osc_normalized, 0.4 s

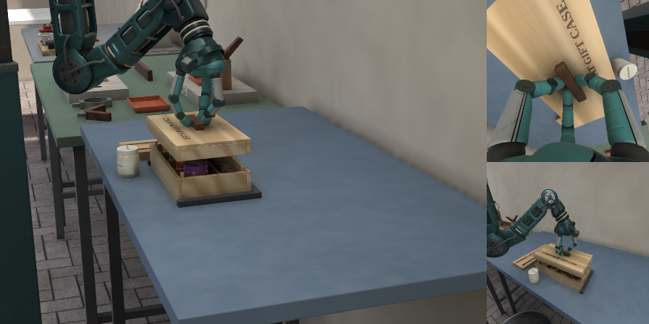R 256 -206 127, -6 2 -100, -34 94 4, 17, tips 0 -15 149, 19 11 152, -12 7 149. Base. Camera -366 -1636 491, 43 86 -28, 89 -45 -2

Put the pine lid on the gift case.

[0.002, -0.003, -0.045, 0.006, 0.003, -0.013, 0.96, 0.000, 0.000, 0.000, 0.000, 0.000, 0.000, 0.000, 0.000, 0.000, 0.000, 0.000, 0.000]
